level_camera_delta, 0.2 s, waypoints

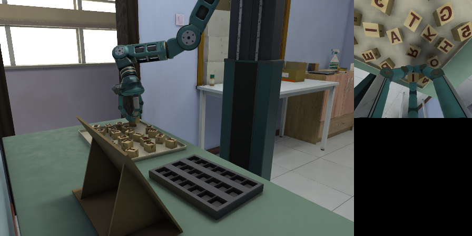R -173 272 992, 0 100 0, -56 0 83, 21, tips 0 -9 151, 8 5 152, -32 19 153. Base. Camera 332, 0 27 96, 100 -1 0

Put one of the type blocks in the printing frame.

R509480477500502500485t500504498i495498498m514492496 B500500500
